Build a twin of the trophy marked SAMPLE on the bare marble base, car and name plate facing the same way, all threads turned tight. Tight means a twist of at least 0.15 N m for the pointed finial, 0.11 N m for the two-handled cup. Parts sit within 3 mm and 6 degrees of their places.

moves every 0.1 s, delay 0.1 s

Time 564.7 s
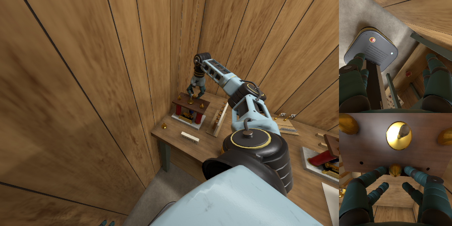C545 R542614403499600500410500544032t519476631i519524631m481522630r481477631e570569332 L436670235521592533504466594112t519566631i519434631m481434631r481566631e468612154 E458545

R500466498
R500461498
R500465498
R500476498
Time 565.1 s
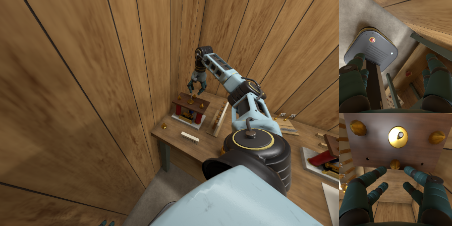C545 R542605403499600500410499544032t519476631i519524631m481523631r481477631e569566333 L436670235521592533504466594112t519566631i519434631m481434631r481566631e468612154 E458545

R500487499
hold
hold
hold
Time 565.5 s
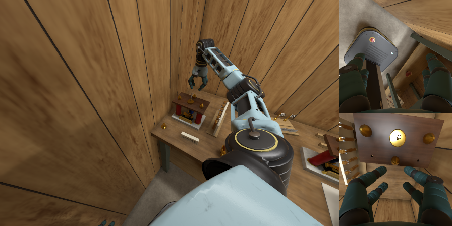C545 R542599403499600500410500544032t519476631i519524631m481524631r481477631e568565334 L436670235521592533504466594112t519566631i519434631m481434631r481566631e468612154 E458545

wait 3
R500500498
hold
hold
R500499499
hold
hold
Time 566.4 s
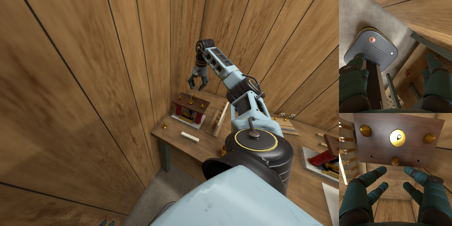C545 R542599403499600500410500544032t519476631i519524631m481524631r481477631e568565334 L436670235521592533504466594112t519566631i519434631m481434631r481566631e468612154 E458545

L500499499
R500494498e500495500 L500495499e500495500
R500485498e501487500 L500486499e500487500
R500477498e500479500 L500478499e500479500
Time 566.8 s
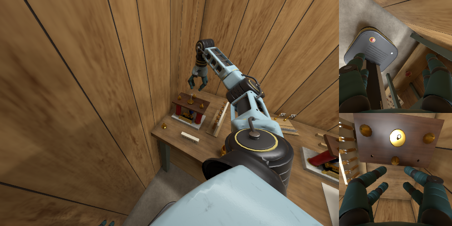C545 R542599403499600500410500544032t519476631i519524631m481524631r481477631e568565334 L436670235521592533504466594112t519566631i519434631m481434631r481566631e468612154 E458545

R500473499e500475500 L500475499e500475500
R500476499e500476500 L500478499e500476500
R500484499 L500485499e500484501
hold
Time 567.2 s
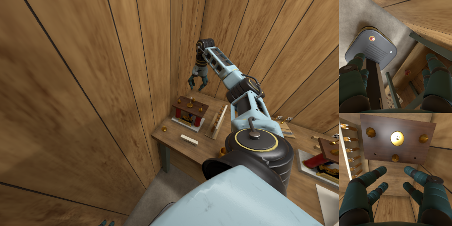C545 R542599403499600500410500544032t519476631i519524631m481524631r481477631e568566334 L436670235520592533504466594112t519566631i519434631m481434631r481566631e468613154 E458545

hold
hold
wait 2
B497497499
B491490497
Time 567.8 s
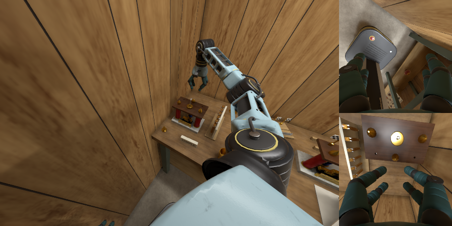C545 R542599403499600500410500544032t519476631i519524631m481524631r481477631e568565334 L436670235521592533504466594112t519566631i519434631m481434631r481566631e468612154 E458545

B484482495
L503499499 B476474493
B469467491
B463460490
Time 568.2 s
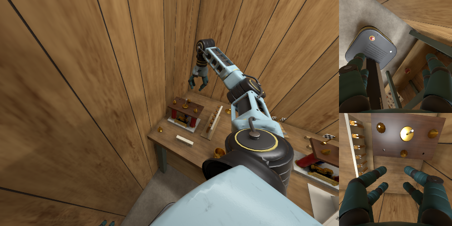C545 R543599403500600500410500544032t519476631i519524631m481524631r481477631e570565333 L437670235521592533504465594112t519566631i519434631m481434631r481566631e470612154 E458545

B459455488
B456452487
B454450486
B453449486
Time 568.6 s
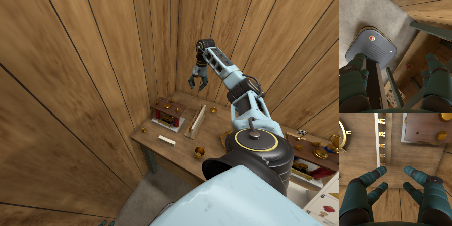C545 R543599403500600500410500544032t519476631i519524631m481524631r481477631e569565334 L436670235521592533504466594112t519566631i519434631m481434631r481566631e469612154 E458545

B453449487
B455451487
B458455488
B462460489
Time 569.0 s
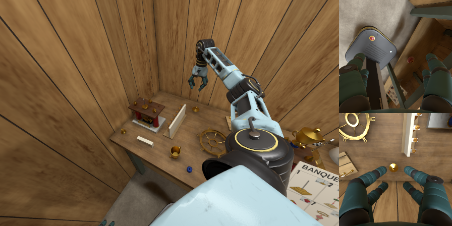C545 R542599403499600500410499544032t519476631i519524631m481524631r481477631e568565334 L436670235520592533504466594112t519566631i519434631m481434631r481566631e468612154 E458545

B468466491
B475472492
B482480494
B489488497
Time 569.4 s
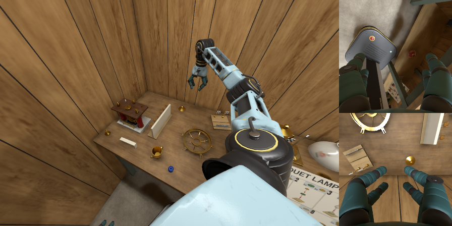C545 R542599403499600500410499544032t519476631i519524631m481524631r481477631e567565334 L435670235520592533504465594112t519566631i519434631m481434631r481566631e467612154 E458545

hold
hold
hold
hold
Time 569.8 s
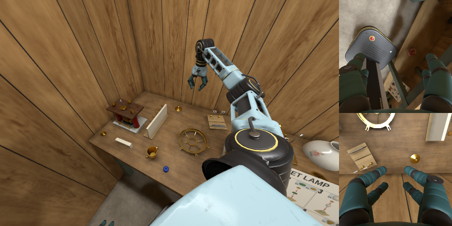C545 R542599403499600500410499544032t519476631i519524631m481524631r481477631e568565334 L436670235520592533504465594112t519566631i519434631m481434631r481566631e468612154 E458545

hold
hold
hold
hold
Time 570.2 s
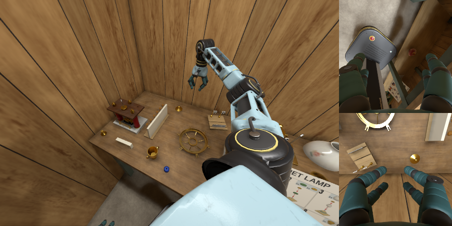C545 R542599403499600500410500544032t519476631i519524631m481524631r481477631e568565334 L436670235520592533504466594112t519566631i519434631m481434631r481566631e468612154 E458545

R500500498501495500500
R502502497501490500500
R506504495502479500500
R508507493503469499500
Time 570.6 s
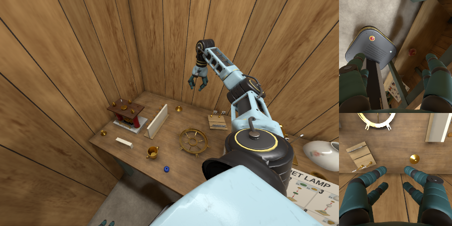C545 R543600403499600500408499540032t519476631i519524631m481524631r481477631e569565333 L436670235521592533504466594112t519566631i519434631m481434631r481566631e468612154 E458545

R509508491504460499500
R510510490504456500500
R511510489504453501500
R511510490504453501500
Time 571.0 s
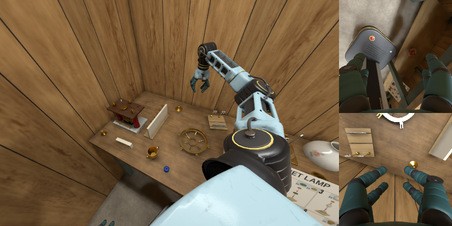C545 R545603401500600504400500500032t519476631i519524631m481524631r481477631e576564330 L436670235521592533504466594112t519566631i519434631m481434631r481566631e468612154 E458545

R511510490505452502500
R511510490504453502500
R511510490504452503500
R512511490503453503500
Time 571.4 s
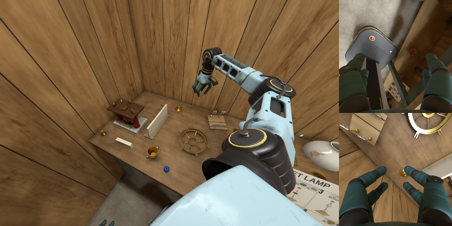C545 R549607398495600508415499448032t519476631i519524631m481524631r481477631e584559324 L436670235521592533504466594112t519566631i519434631m481434631r481566631e468612154 E458545

R512511491503452504500
R511511491502453505500
R511510491502453505500
R511510491502453505500
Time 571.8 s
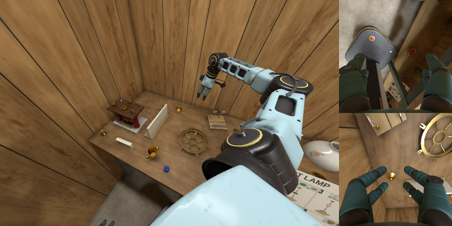C545 R552611395486599506455499411032t519476631i519524631m481524631r481477631e588555321 L436670235521592533504466594112t519566631i519434631m481434631r481566631e468612154 E458545

R511511491501452505500
R511511491500452504500
R511511492500452504500
R511511492499452504500
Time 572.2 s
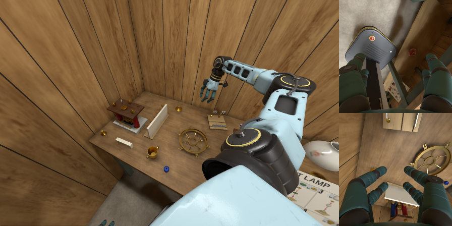C545 R556615392480598497509499400032t519476631i519524631m481524631r481477631e588555320 L436670235521592533504466594112t519566631i519434631m481434631r481566631e468612154 E458545

R510511492499452504500
R510511491498452504500
R510511491497452504500
R510511492497452503500
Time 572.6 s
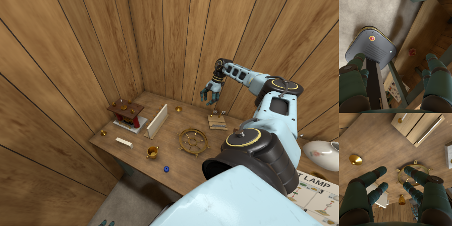C545 R560619390480597484560499420032t519476631i519524631m481524631r481477631e585559323 L436670235520592533504466594112t519566631i519434631m481434631r481566631e468612154 E458545

R510511494496452502500
R512511497496452501500
R513511500496453501500
R514511502496453500500
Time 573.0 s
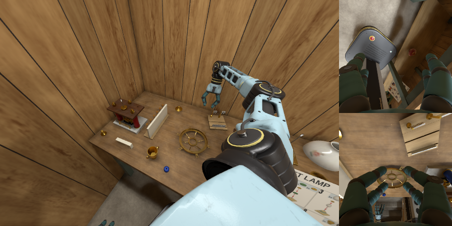C545 R564623388489595471593500464032t519476631i519524631m481524631r481477631e579566327 L436670235520592533504466594112t519566631i519434631m481434631r481566631e468612154 E458545

R515511504496452499500
R516511506496452499500
R517511508496452498500
R518511509496452497500
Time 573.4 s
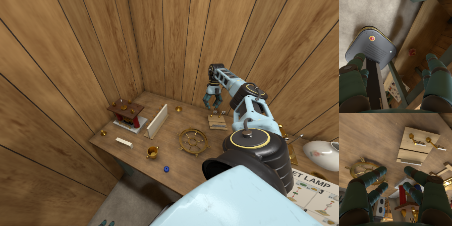C545 R569627389506593465598500518032t519476631i519524631m481524631r481477631e571569332 L436670235520592533504466594112t519566631i519434631m481434631r481566631e468612154 E458545

R518511510497452497500
R519511510497451496500
R519510510498451496500
R519510509498452496500
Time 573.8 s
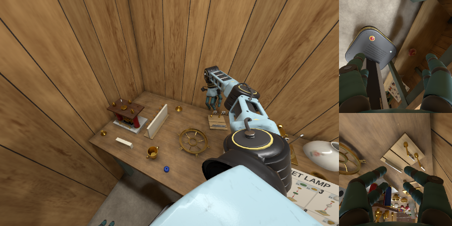C545 R576631392527591470574500567032t519476631i519524631m481524631r481477631e567571333 L436670235521592533504466594112t519566631i519434631m481434631r481566631e468612154 E458545

R519510508498455496500
R517510507498458496500
R513507506499467497500
R509505504500477498500
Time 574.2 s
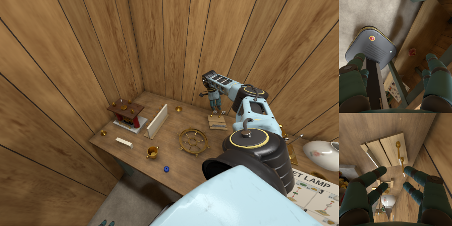C545 R583634396544589487529500596032t519476631i519524631m481524631r481477631e574570330 L436670235521592533504466594112t519566631i519434631m481434631r481566631e468612154 E458545

R505502502500488499500
hold
hold
hold
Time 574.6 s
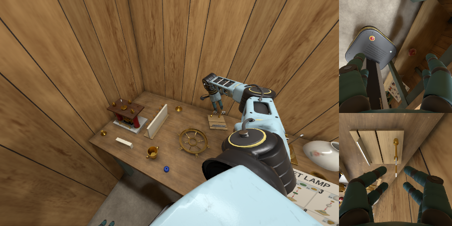C545 R585636398547588495509500600032t519476631i519524631m481524631r481477631e577569328 L436670235521592533504466594112t519566631i519434631m481434631r481566631e468612154 E458545

R500503499501501501500t500504500i500495500m500495500r500504500
R500509499
R500518499t500504500m500496500
R500524499i500495499m500496499r500504499
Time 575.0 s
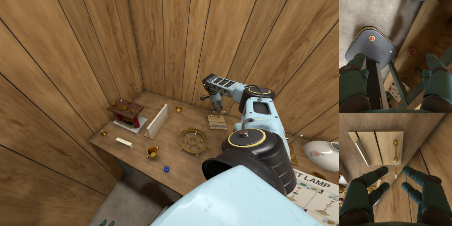C545 R585638398547588496509500600025t519479631i519520631m481520631r481480631e577569328 L436670235521592533504466594112t519566631i519434631m481434631r481566631e468612154 E458545

R500524499i500499500m500499500r500501500
R500519499t500503499i500494498m500494498r500505499
R500511499t500499500i500501500m500501500r500499500
Rt500500501m500502501r500499501
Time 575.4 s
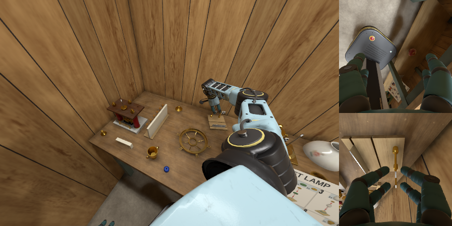C545 R585646398547588495510500600018t519482630i519516630m481516630r481483630e574572329 L436670235521592533504466594112t519566631i519434631m481434631r481566631e468612154 E458545

hold
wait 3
Rt500506500i500496501m500495500r500505500
hold
Rt500506500i500495500m500494500r500505500
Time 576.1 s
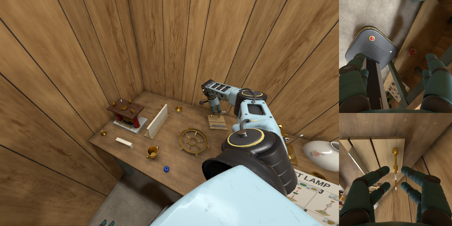C545 R585646398547588496509500600019t519482631i519518631m481518631r481482631e574573329 L436670235521592533504466594112t519566631i519434631m481434631r481566631e468612154 E458545

Rt500506500i500494500m500494500r500505500
Rt500506500i500494500m500495500r500505500
Rt500506500i500494500m500494500r500505500
Rt500505500i500494500m500494500r500505500
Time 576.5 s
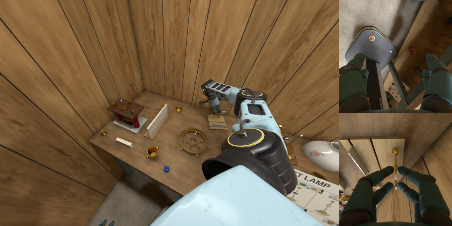C545 R585646398547588496509500600005t519491631i519512631m481511631r481488631e574573329 L436670235521592533504466594112t519566631i519434631m481434631r481566631e468612154 E458545

Rt500502500i500497500m500494500r500505500
Rt500502499i500498499m500498500
Rt500506497i500492496m500494497r500506497
Rt500510495i500485493m500488493r500511494
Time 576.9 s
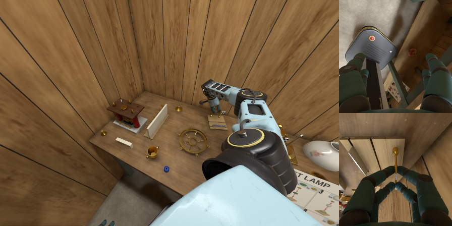C545 R585646398547588496509500600000t519493632i519510632m481506632r481492632e574573329 L436670235521592533504466594112t519566631i519434631m481434631r481566631e468612154 E458545

Rt500512494i500482491m500485491r500515492
hold
hold
R500493498
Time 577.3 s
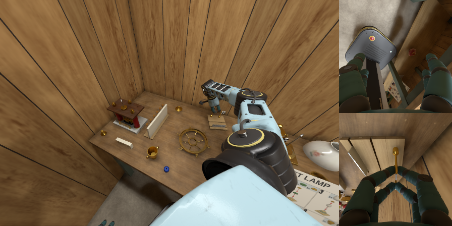C545 R585646398547588496509500600000t519495631i519508631m481505630r481494630e574573329 L436670235521592533504466594112t519566631i519434631m481434631r481566631e468612154 E458545

R500486499
R500472499
R500459499500501500500
R500446498
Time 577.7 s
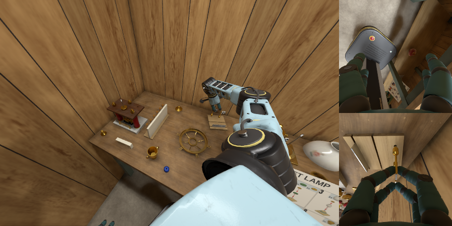C545 R585641398547588496509500600000t519495631i519508631m481505630r481494630e575571329 L436670235521592533504466594112t519566631i519434631m481434631r481566631e468612154 E458545

R500439498
R500435498
R501434498
R500434499
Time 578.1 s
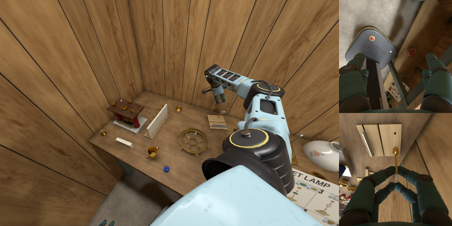C545 R585621398546589496510499600000t519495631i519508631m481505630r481494630e580564327 L436670235521592533504466594112t519566631i519434631m481434631r481566631e468612154 E458545

R500435499
R500438498
R500444498
R500457498
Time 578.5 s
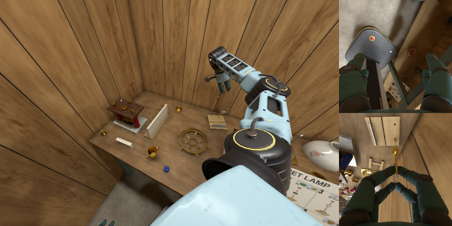C545 R585600398546589496510499600000t519495631i519508631m481505630r481494630e581560327 L436670235520592533504466594112t519566631i519434631m481434631r481566631e468612154 E458545

R500470498
hold
R500492499
hold
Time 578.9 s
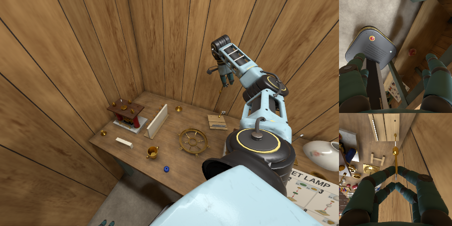C545 R585590398546589496510500599000t519495631i519508631m481505630r481494630e579559328 L436670235521592533504466594112t519566631i519434631m481434631r481566631e468612154 E458545

hold
hold
hold
B504506506
B511516516
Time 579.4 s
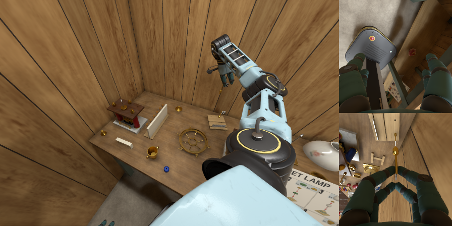C545 R585590398546588495510500599000t519495631i519508631m481505630r481494630e578559328 L436670235521592533504466594112t519566631i519434631m481434631r481566631e468612154 E458545

B519527529
B525537539
B530546548
B533552553
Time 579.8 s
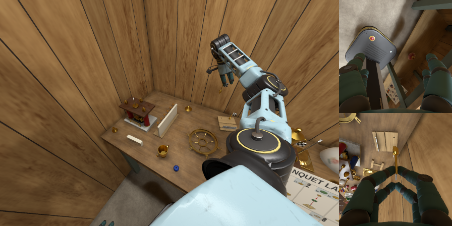C545 R584590397546589495510500599000t519495631i519508631m481505630r481494630e577559328 L435670234520592533504466594112t519566631i519434631m481434631r481566631e466612154 E458545

B535555557
B535555557
B534552555
B531547549
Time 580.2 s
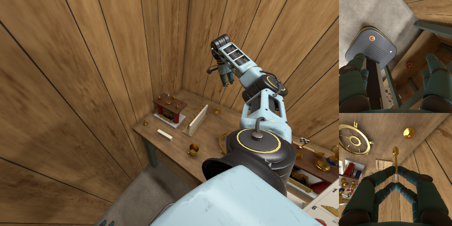C545 R585590398547588495510500599000t519495631i519508631m481505630r481494630e579559328 L436670235521592533504466594112t519566631i519434631m481434631r481566631e468612154 E458545

Ri500482491 B526540541
R503500498 B520530531
B512519520
hold
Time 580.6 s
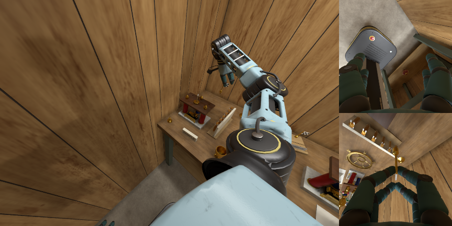C545 R586590398547588495510500599000t519495631i519508631m481505630r481494630e581559328 L437670235521592533504465594112t519566631i519434631m481434631r481566631e470612154 E458545

hold
R504502500500500501500
hold
hold
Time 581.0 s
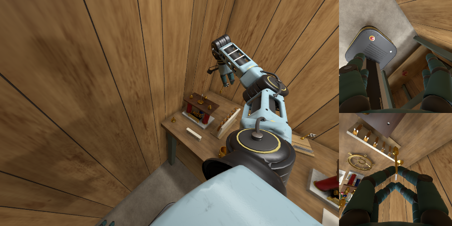C545 R586590398546589495510500599000t519495631i519508631m481505630r481494630e578559328 L436670235520592533504465594112t519566631i519434631m481434631r481566631e468612154 E458545

R496497498
hold
hold
hold
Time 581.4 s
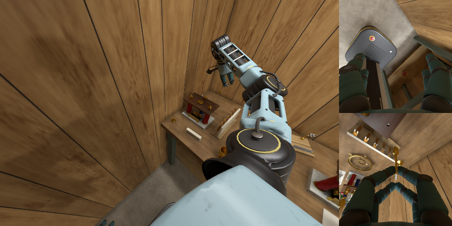C545 R585590398546588495510500599000t519495631i519508631m481505630r481494630e579559328 L436670235521592533504466594112t519566631i519434631m481434631r481566631e468612154 E458545

hold
hold
R499494498
R500489498e499492501 Le499500500
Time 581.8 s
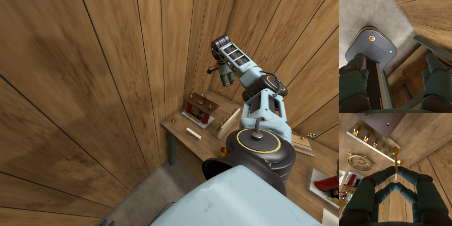C545 R585590398546589495510500599000t519495631i519508631m481505630r481494630e578559328 L436670235521592533504466594112t519566631i519434631m481434631r481566631e468612154 E458545

R500485499e499488501 Le498500500
R500485499e499487500
R500489498e499491499
R500494498t499510496
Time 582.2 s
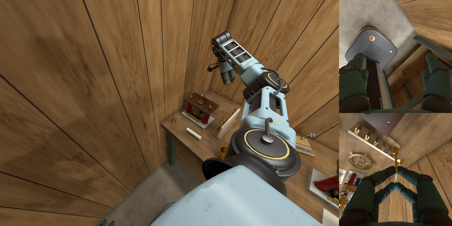C545 R585587398546589495510500599000t519495631i519508631m481505630r481494630e578556329 L436670235521592533504466594112t519566631i519434631m481434631r481566631e468612154 E458545

hold
hold
hold
hold
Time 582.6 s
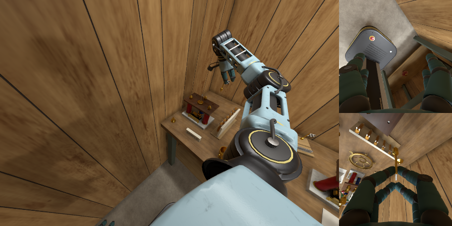C545 R585586398546589495510500599000t518495631i519508631m481505630r481494630e578556328 L436671235521592533504466594112t519566631i519434631m481434631r481566631e468612154 E458545

R499499499502504501500
R497499501505509502500
R493500503510517504500
R490500505514525505500
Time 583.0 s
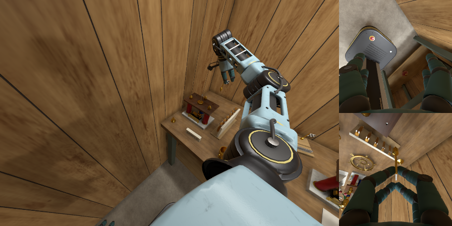C545 R585586398545589495516497599000t518495631i519508631m481505630r481494630e578556329 L436670235521592533504466594112t519566631i519434631m481434631r481566631e468612154 E458545

R487500506518532507500
R486500507520537508500
R485501508521539508500
R485501508520541509500
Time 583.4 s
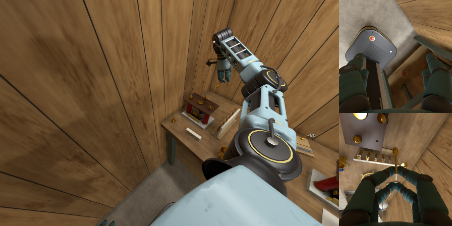C545 R580586401537593499551481584000t518495631i519508631m481505630r481494630e577555329 L436670235521592533504466594112t519566631i519434631m481434631r481566631e468612154 E458545

R485501508519541510500
R485501509518542511500
R485502508517542511500
R485502508516542512500
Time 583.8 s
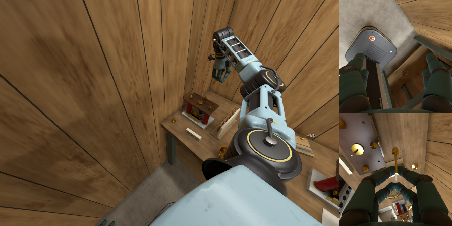C545 R575587404527596504586474545000t518495631i519508631m481505630r481494630e576556330 L436670235521592533504466594112t519566631i519434631m481434631r481566631e468612154 E458545

R485502508514542512500
R485501508513542513500
R485502508511543514500
R485502508511543515500
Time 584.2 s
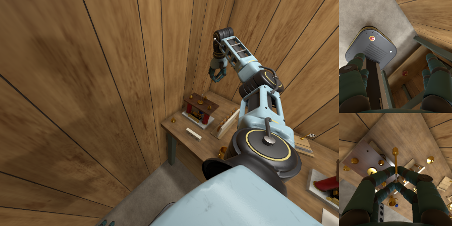C545 R570588408516598510599484495000t518495631i519508631m481505630r481494630e575556330 L436670235521592533504466594112t519566631i519434631m481434631r481566631e468612154 E458545

R485502509510543515500
R485502508508543515500t501510495i499482491
R485503508507543516500i499482491
R485503508506543517500i499482491e501499499 Le500501500
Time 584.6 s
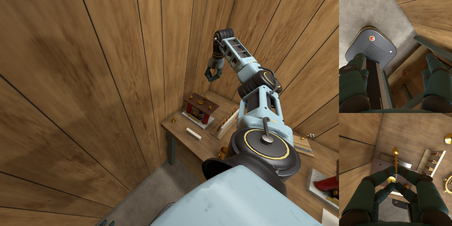C545 R564589411505599515585503447000t519495631i519508631m481505630r481494630e575557331 L436670235521592533504466594112t519566631i519434631m481434631r481566631e468612154 E458545

R485503508505543517500t500510495i499482490
R485503508504542518500i499482490
R485503508502542518500
R485503508501542519500
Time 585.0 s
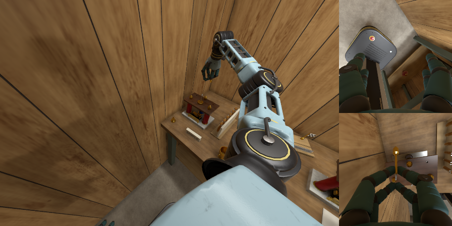C545 R559591415494598520547521414000t519494631i519508631m481505630r481494630e575557331 L436670235520592533504466594112t519566631i519434631m481434631r481566631e468612154 E458545

R485503508500542520500
R485504508499542520500
R485504508497541521500
R485504508496541521500
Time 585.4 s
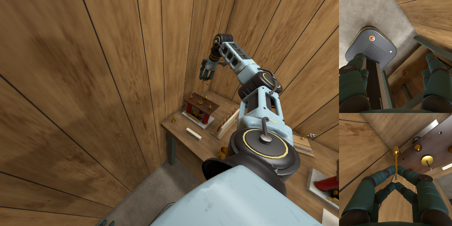C545 R554592418484595525496525403000t519494631i519508631m481505630r481494630e575558330 L436670235521592533504466594112t519566631i519434631m481434631r481566631e468612154 E458545

R485504509495541522500
R485505509494540522500
R486510508494537521500
R488514506495532519500
